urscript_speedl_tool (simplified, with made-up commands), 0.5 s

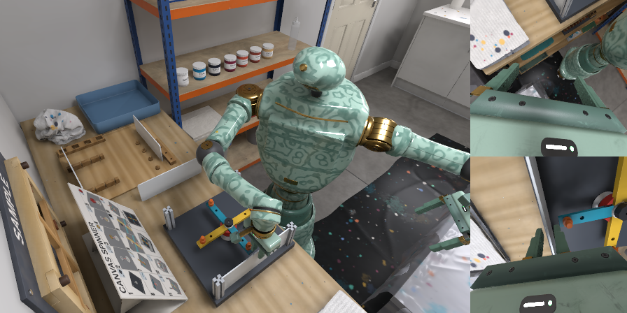R 106 803 433, 0 100 0, -62 0 79, 22. L 568 660 436, -56 83 8, 13 -1 99, 110. Base. Camera 934, 3 68 73, 100 -4 0

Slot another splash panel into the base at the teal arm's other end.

right: speedl(in_tool([0.074, 0.156, -0.053, 0.00, 0.00, 0.00]), a=5)
right: rq_move(205)
left: speedl(in_tool([0.000, 0.000, 0.000, 0.00, 0.00, 0.00]), a=5)
left: rq_move(0)
set_base([0.000, 0.000, 0.000])
